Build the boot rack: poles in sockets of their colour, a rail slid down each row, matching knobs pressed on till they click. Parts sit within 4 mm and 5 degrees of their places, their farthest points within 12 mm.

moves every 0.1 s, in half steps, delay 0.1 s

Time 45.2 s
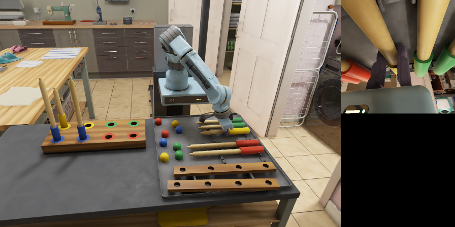C530 R565647477525597503487501599018e502551521

R446426500498500516500
R421442501497500522500
R401458501497500528500e483454538
R395470500497500530500
R395472500497500530500
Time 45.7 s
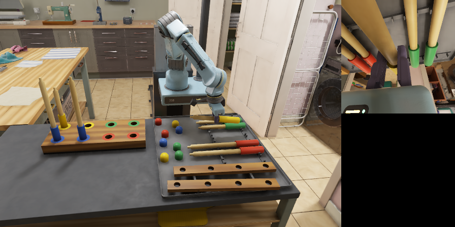C530 R545632477506600500487501599018e499537532

R393470502496500532500
R391470501496500532500
R395470500496500532500
R395472500496500532500
R393470502496500532500
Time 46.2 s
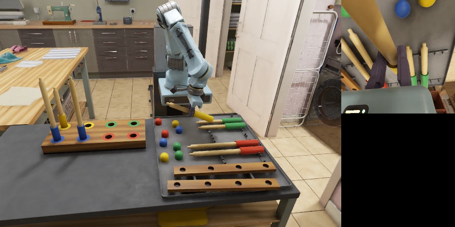C530 R516624478478597497488500599018e498529541

R389470501496500532500e493482523
R393472500496500532500e492488517
R393476500496500532500
R391476501496500532500
R393478502497500530500
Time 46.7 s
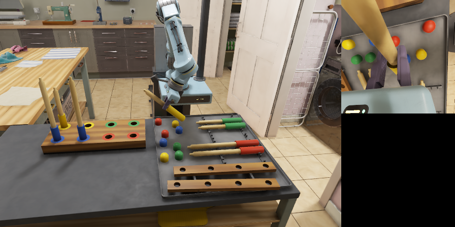C530 R487616479450587494488500599018e497525546

R393480500497500530500
R395482500496500532500
R391484501496500532500
R391486501496500532500e483508494
R393486502496500532500e479512491
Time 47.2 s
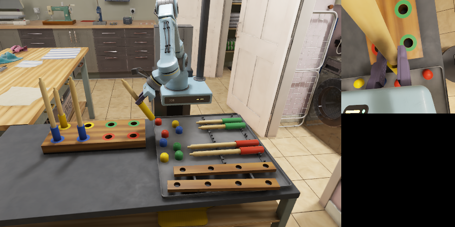C530 R457611479428569492489499599018e494525546

R393486502496500532500
R395486500497500530500
R393486500497500530500
R391486499496498532500
R393486500494498532500
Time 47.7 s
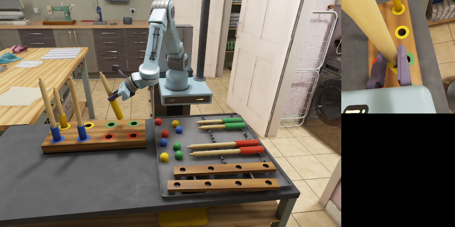C530 R428607480411545491490499599018e489530542

R397498500495500528500e465534476
R405514499497500524500e459542471
R430528498498500516500
R458534497
R484524498
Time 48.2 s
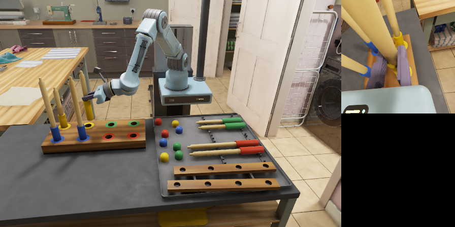C530 R404609480404526490490500599018e481540535

R496510500
R500502500
hold
R500502500
R500510498502498500500
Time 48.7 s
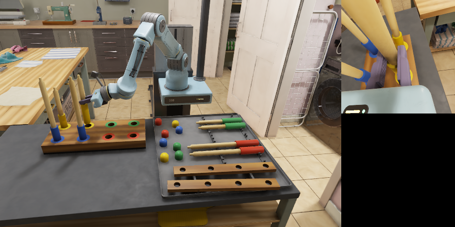C530 R403612480404526490489500599018e480541535

R500518496
R500520498
R500518500
R500520500
R500524500
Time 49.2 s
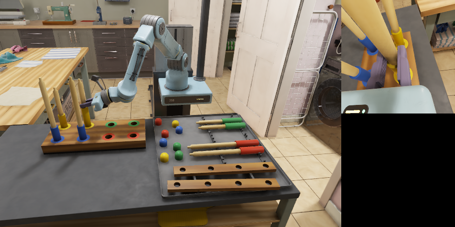C530 R403616479404525489489499599018e479544533

R500536500
R500546500
R500554498
R498556498
R498552500
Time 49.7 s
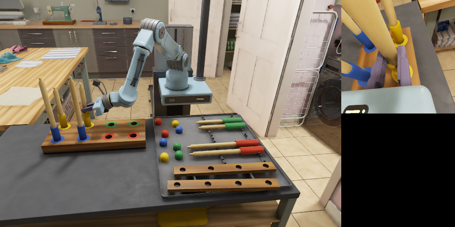C530 R403623479404525489489500599018e479548529

R498546500e487526488
R500540500
hold
hold
hold
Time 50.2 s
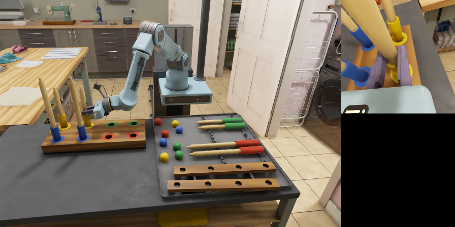C530 R403625479403523489489501599019e478550528

R502518500
R502504500507498495512
R502500500505500495500
R502498500502500496500
hold
hold
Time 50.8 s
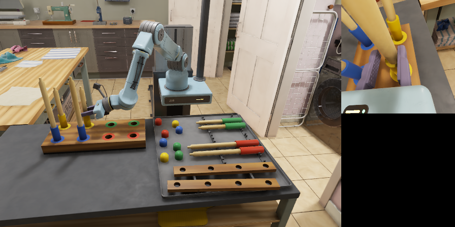C530 R403625479404525489488499599031e478549529

R500500502
R504498504
R525494507
R551492508500500498500
R580496503501500490500
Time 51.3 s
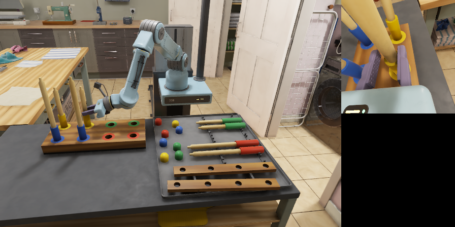C530 R407624481404526489488499599031e482546530

R599500497502500482500e533466514
R608504490503500474500
R609508484504502468500
R609510480504502468500
R607510480504500468500
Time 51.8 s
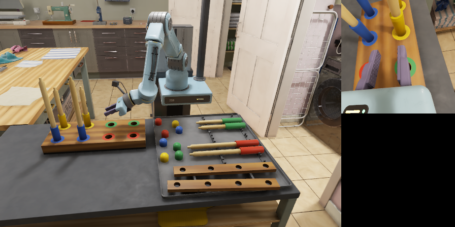C530 R434624478411545490488499599031e490538534

R609510480506500466500e513486512
R611508481504500466500e509490509
R611510483504500466500e509492505
R609508482504500466500
R607508480504500468500
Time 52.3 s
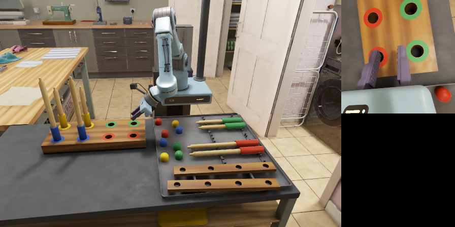C530 R464627473429570492488499599031e494535536

R609508480504500468500
R613508483504500466500
R611508483504500466500e503512488
R609508482506500468500e502518484
R609506480506500468500e504520480
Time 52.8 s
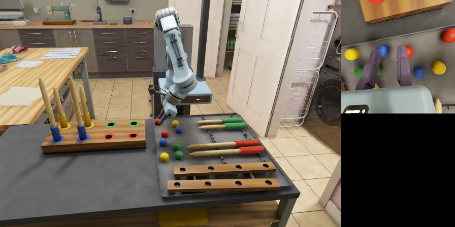C530 R494629468454589494487500599031e497537533

R611506481504500468500e507522479
R611506483504502466500
R613506483504500466500
R609504482504500468500
R611504483504500468500
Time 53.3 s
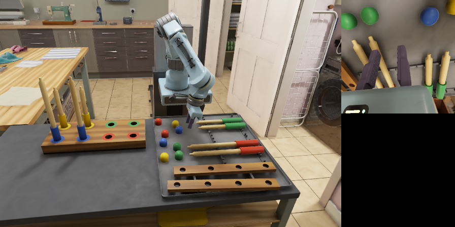C530 R524630463482598498487500599031e500544527

R613504481504500466500
R613504481504500466500
R613506483504500468500e518548468
R609512482504500468500
R601522484503500470500
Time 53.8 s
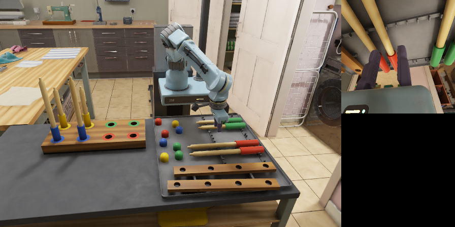C530 R555631458513599502487500599031e505556518

R566534490502500480500
R533542496501500490500
R508528497
R500510498
R498500500
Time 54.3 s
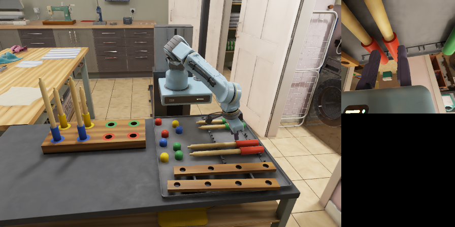C530 R568639455525597504487500599031e508564514

hold
R498504500
R498520498498502500500
R498536496
R499544494
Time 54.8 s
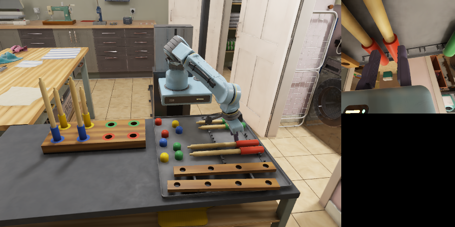C530 R567641455525597503487501599031e508566514

R501542494
R500534496
R500528496
R500516496
hold
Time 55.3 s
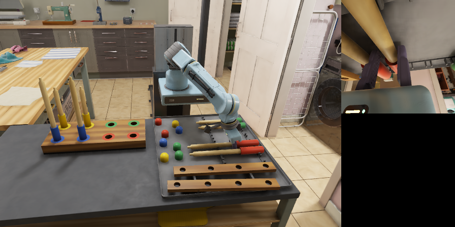C530 R567651454525597503487501599031e509571512

R500500500
R500500500500502500469
hold
hold
hold
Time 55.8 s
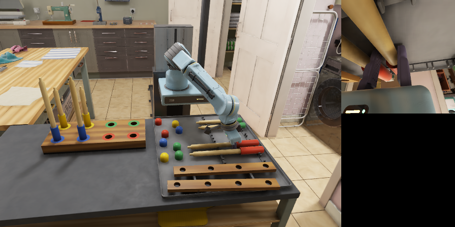C530 R567651454525597502488501599020e509571512

hold
hold
hold
hold
R500474500
R494446501500500502500
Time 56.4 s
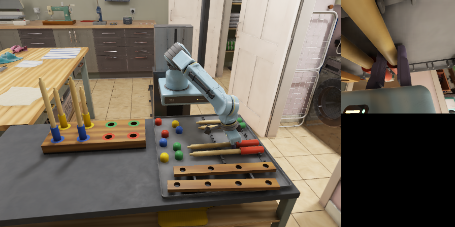C530 R567651454525597503488500599019e509570512

R472428501497500510500
R443430501498498520500e489446525
R417444500497498528500
R399464502496500534500
R393474504496500536500
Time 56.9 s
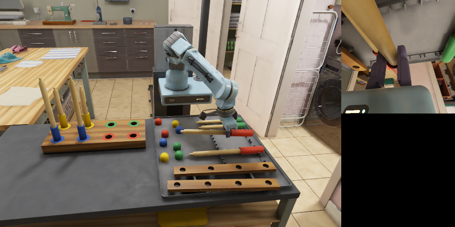C530 R553634454509600500488501599019e506556518

R393476502496500536500
R393476502496500538500
R393476502496498538500
R393474502494498536500e492472519
R393474502494500536500
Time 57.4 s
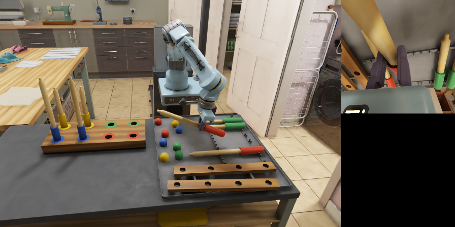C530 R525627455476597496487501599019e504546525

R393474504496500538500
R397474502496500538500
R395474502496500536500
R395474502496498536500
R397472502494498536500e493488511
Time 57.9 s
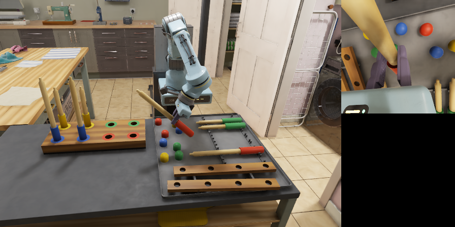C530 R495620456445583492487501599019e504540529

R397472502494500536500e491492507
R395472502496500536500e493494505
R397472502496498538500e494496503
R399472502496498538500
R399470502494500536500
